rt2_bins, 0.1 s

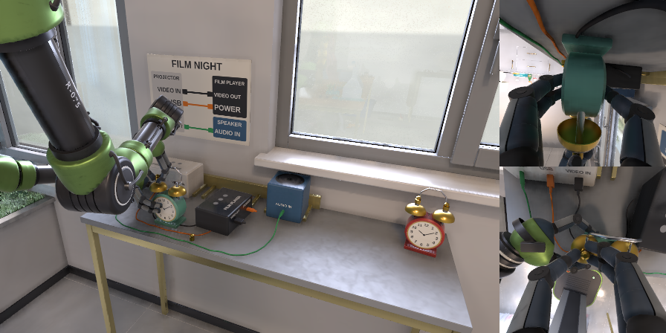R 532 79 156, 24 11 -96, 38 -92 -1, 6, tips 0 -11 146, 12 11 147, -12 12 147. L 538 64 66, 16 -90 -42, 98 18 0, 44, tips 0 31 145, 12 -30 146, -12 -30 146. Base. Camera -94 -657 578, 78 49 -38, 54 -84 2

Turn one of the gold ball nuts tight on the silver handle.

0 128 129 128 128 128 91 255 128 130 126 128 127 126 128 127 127 128 128 128 128 128 128 196 128 128 128 128 128 128 128 128 128 128 128 128
